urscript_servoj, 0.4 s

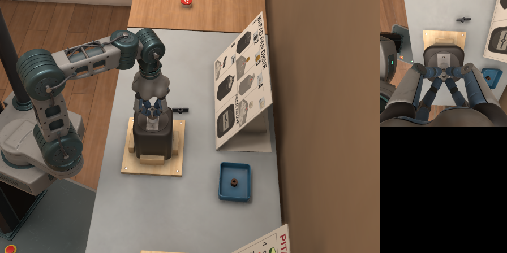R joints 5 -59 -6 109 0 77 75, 402 224 212, 0 0 -100, 93 -37 0, 19, tips 0 -19 157, 20 0 157, 0 19 157, -18 0 157. Torso joints 510. Base. Camera 860 -593 1360, -22 56 -80, 91 41 3
servoj([0.0865, -1.0220, -0.0970, 1.9052, 0.0047, 1.3352, 1.3105])
rq_move(225)
set_thumb([0.000, -0.019, 0.157])
set_index([0.020, 0.000, 0.157])
set_middle([0.000, 0.019, 0.157])
set_ring([-0.018, 0.000, 0.157])
set_torso([0.510])
set_base([0.000, 0.000, 0.0000])

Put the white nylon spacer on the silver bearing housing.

servoj([0.0896, -1.0272, -0.0897, 1.9365, 0.0040, 1.2957, 1.3134])
rq_move(249)
set_thumb([0.000, -0.016, 0.155])
set_index([0.013, 0.000, 0.154])
set_middle([0.000, 0.013, 0.154])
set_ring([-0.011, 0.000, 0.154])
set_base([0.000, 0.000, 0.0001])
